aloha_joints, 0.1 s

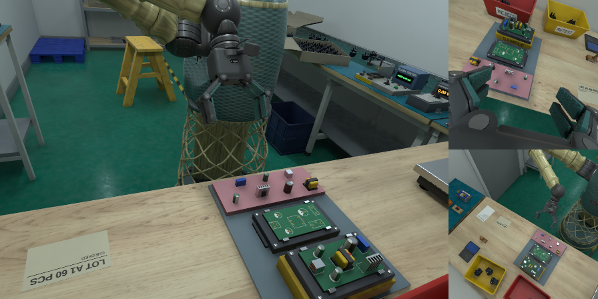R joints 137 49 58 134 75 59 75, 642 -118 174, 62 15 -77, 26 -97 1, 112. Torso joints 515. Camera 1141 -246 441, -81 17 -56, 14 98 11
[2.383, 0.849, 1.010, 2.343, 1.318, 1.030, 1.305, 1.00, 0.515]

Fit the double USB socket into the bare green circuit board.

[2.361, 0.790, 1.013, 2.331, 1.336, 1.028, 1.351, 1.00, 0.516]
